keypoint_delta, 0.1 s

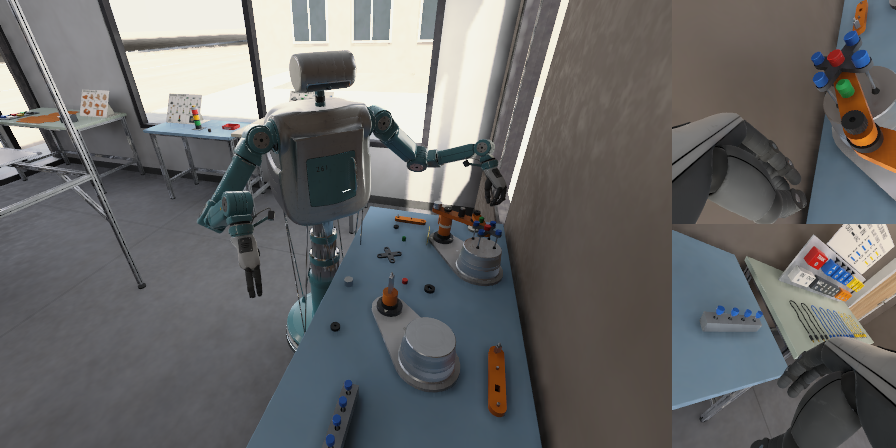R -234 599 670, 0 100 0, 25 0 -97, 59, tips 15 10 124, 21 84 125, 4 84 126. L 619 643 1181, 0 100 1, -44 0 90, 6, tips 16 -34 124, 21 -55 126, 4 -55 126. Base. Camera 852, -1 53 85, 100 3 0

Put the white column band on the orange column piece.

R500500500499500504501500496t500499500i500500500m500500500 L500500500502500495498500505t499496500i500504500m500505499 B500500500
